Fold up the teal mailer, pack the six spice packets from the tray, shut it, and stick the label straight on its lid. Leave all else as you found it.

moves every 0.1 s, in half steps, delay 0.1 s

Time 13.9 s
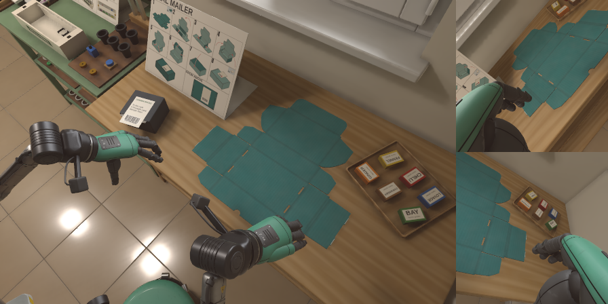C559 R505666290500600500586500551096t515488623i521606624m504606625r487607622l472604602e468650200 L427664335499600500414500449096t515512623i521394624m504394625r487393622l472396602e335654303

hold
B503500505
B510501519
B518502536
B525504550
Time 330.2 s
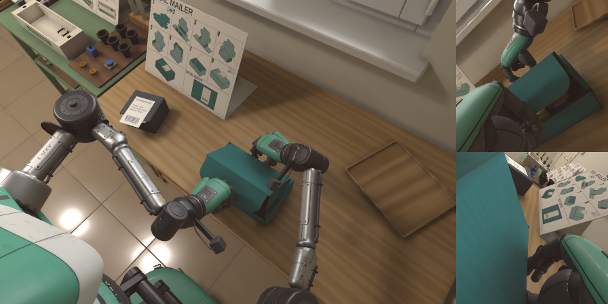C559 R507704361485597519437476573016t513531624i523563625m506563625r490540566l479539560e511664256 L479691320508599511440513421000t515459624i521449626m504454623r488449622l473447609e402636357

hold
Lt500495499
Rt505499501
L504504506
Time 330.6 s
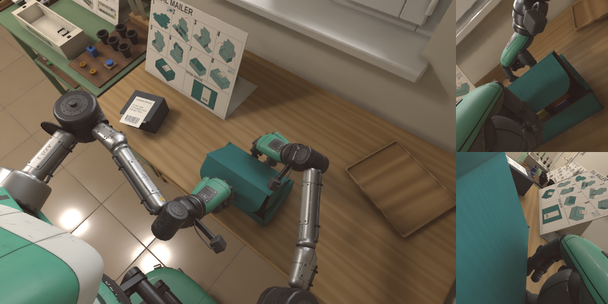C559 R506704361485597519436476573016t514531624i524562625m506563625r490540566l479539560e511664256 L479691320508599511440513421000t515459624i521449626m504454623r488449622l473447609e402636357

L509510513500504500500
Rt505500500 L513514517
L515512519e496498502
L515508519e500496500
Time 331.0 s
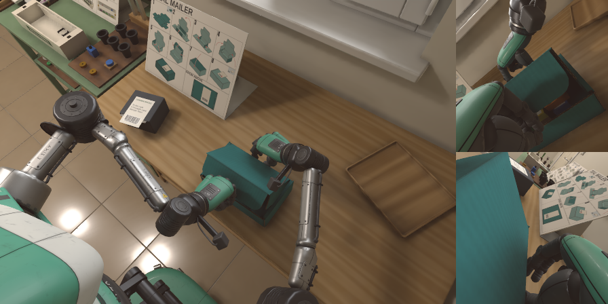C559 R507704361485597518436476573017t515530625i524562625m506563625r490540566l479539560e511664256 L481693323508599511439513422000t515459625i521449626m504453624r488449622l473447609e401637357

L515506519502500498500
L515508519506500496500
L513508519510502493500m500498501
Rt504501500 L513508517511502491500
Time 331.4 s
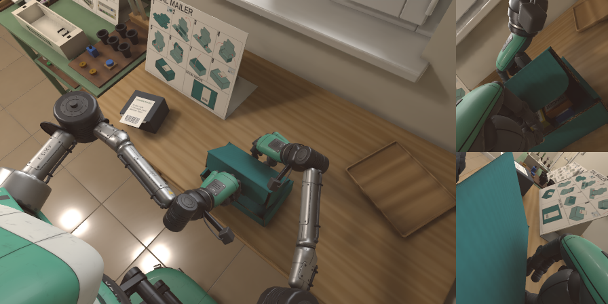C559 R507704361485597519436476573017t515531624i524562625m506563625r490540566l479539560e511664256 L484695327510599514439517423000t515459624i522449626m504452624r488449622l473447609e401637357

L513508517511500489500
L511506513511500489500
L509504511510500493500
L507504508506500496500
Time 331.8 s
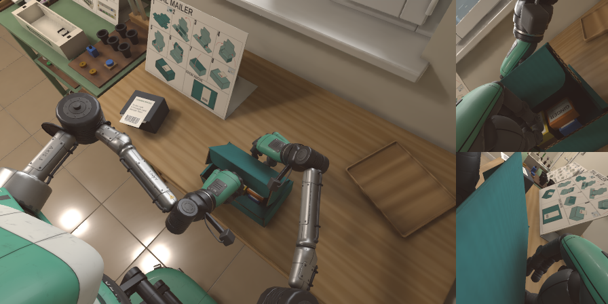C559 R507704361485597518436476573016t516531624i524562625m506563625r490540566l479539560e511664256 L486696330517596522440528425000t515459624i522449626m504452624r488449622l473447609e401638357

Rt503500500
hold
hold
hold
hold
hold
Rt502501500
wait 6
Lt500497498
hold
hold
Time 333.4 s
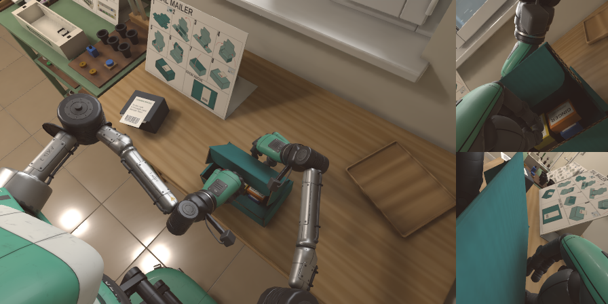C559 R506704361485597519436476573016t515531624i524562625m506563625r490540566l479539560e511664256 L487697331519595524441531425000t515459624i522449626m504452625r488449622l473447609e402638357

L491502491494502504500t501496499
L480502479491502509500e494494502
L478502476489502509500e494494502
Rt502500501 L478500476489500509500
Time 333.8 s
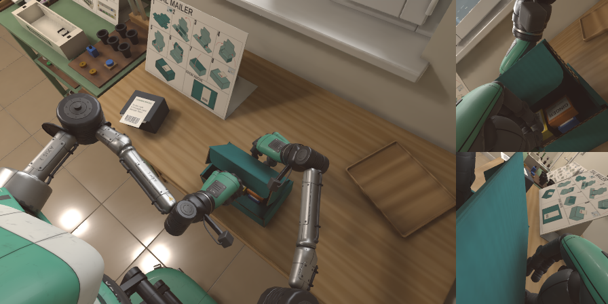C559 R507704361485597518436476573016t515531624i524562625m506563625r490540566l479539560e511664256 L485697328516596521440527425000t515459624i522449626m504451625r488449622l473447609e401638357

L478498474491500509500
L478496474492500507500
L480492473
Rt501501499 L480488475
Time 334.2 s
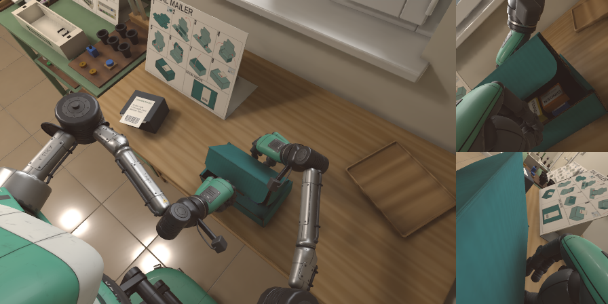C559 R506704361484597518436476573017t516531625i524562625m506563625r490540566l479539560e511664256 L480697323511598514438518423000t515459624i522449626m504451625r488449622l473447609e400638357

L480484475
L482480477502500498500t500496499e508488497
L484474477506500496500
Rt500499500 L484474479506500496500
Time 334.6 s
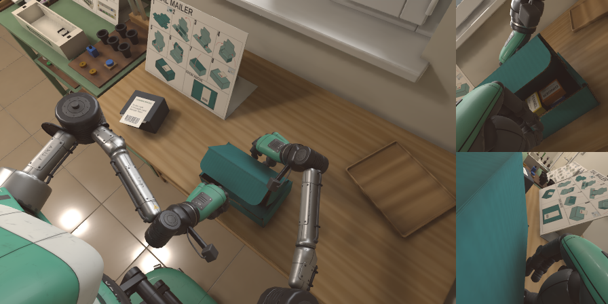C559 R506704361485597518436476573016t516532624i524562625m506563625r490540566l479539560e511664256 L476693318512598514439518423000t515459624i522449626m504451625r488449622l473447609e401637357

L491484489504500498500
Rt499499500
hold
hold
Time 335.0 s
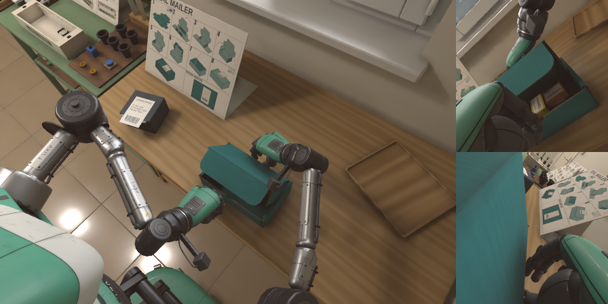C559 R506704361485597519437476573016t516531624i524562625m506563625r490540566l479539560e511664255 L474690315514598517439522424000t515459624i522449626m504451625r488449622l473447609e403636356

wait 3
L498500498
Lt500497499
hold
hold
L502484500504500498500t500499500i499500500m500497501r499497500l499498500
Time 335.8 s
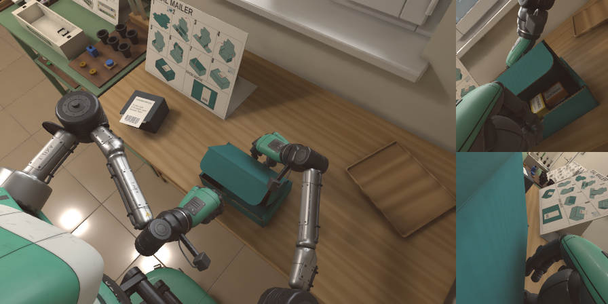C559 R506704361485597519437476573017t515531624i524562625m506563625r490540566l479539560e512664255 L474690315514598517439522424000t515459624i522449626m504451625r488449622l473447609e403636356

L502470500508500495500t500511501i501488502m500490501r499491501l497488502
L502464500508500493500t500524501i500480501m499478502r499474501l498478501
L500464502508500493500t500527500i500477500m500476500r500472500l500478500
L500464504508500493500t500519499i499482498m500484499r501480499l501485499
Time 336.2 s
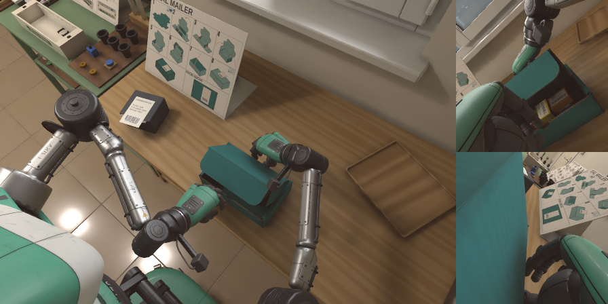C559 R506704361485597519437476573017t515531624i524562625m506563625r490540566l479539560e512664255 L474685315517596521440527425013t515468625i522439627m504440626r487439623l470435611e403634356

L503466508508500495500i499489499m501489499l502490499e498478500
L505468510508500495500i500494499e498476500
L505470512506500496500m500496500l501497499e492480503
L505470516506500496500
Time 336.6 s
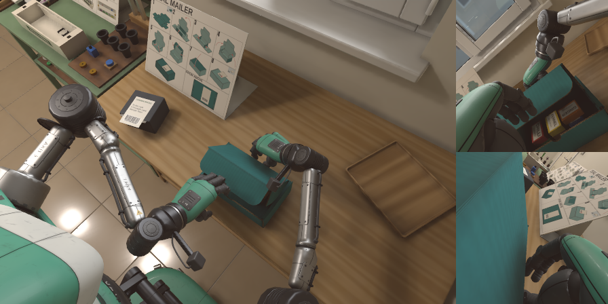C559 R506704361485597519437476573017t515531624i524562625m506563625r490540566l479539560e511664255 L475677317521594526441533427050t514487624i521421626m504421625r488419622l473418610e403630356

L505472518
L510480521
L514488527
L514492531498500500500
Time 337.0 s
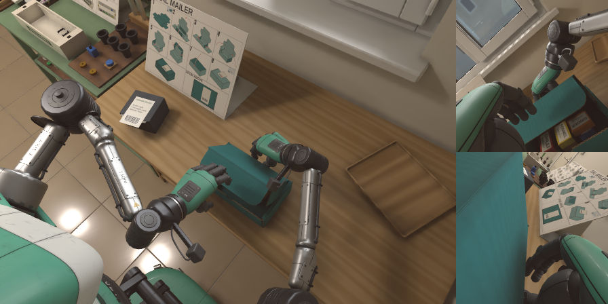C559 R506704361485597519437476573017t515531624i524562625m506563625r490540566l479539560e511664255 L477672321522593529442536427052t514487624i521420625m504420625r488419622l473417609e400627357

L516492531
L516494529498500502500
L516496529496500502500e488494503
L520498529494500504500
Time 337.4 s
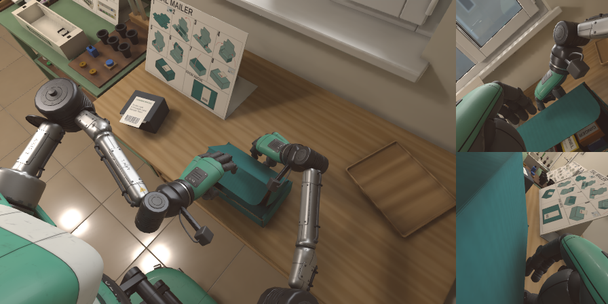C559 R506704361485597519437476573017t515531624i524562625m506563625r490540566l479539560e511664255 L481670328521594528441535427052t514487624i521420625m504420625r488419622l473417609e397627358

L522502528490500507500
L522504528488500507500
L518506527490500507500
L511504515494500504500
